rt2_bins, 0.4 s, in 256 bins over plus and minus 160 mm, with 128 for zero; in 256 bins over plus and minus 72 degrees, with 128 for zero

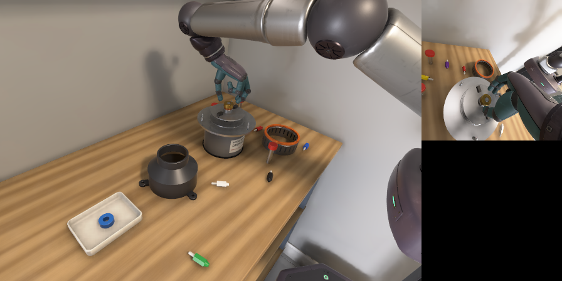R 606 -35 186, 0 -2 -100, -83 -56 1, 38, tips 15 21 125, 24 73 125, 6 73 125, -10 40 66, -21 39 60. Base. Camera 311 544 483, 42 -70 -58, -82 -56 8

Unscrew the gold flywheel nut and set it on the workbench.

0 128 127 114 128 128 128 154 128 128 128 128 128 128 128 128 128 128 128 128 128 128 128 128 128 128
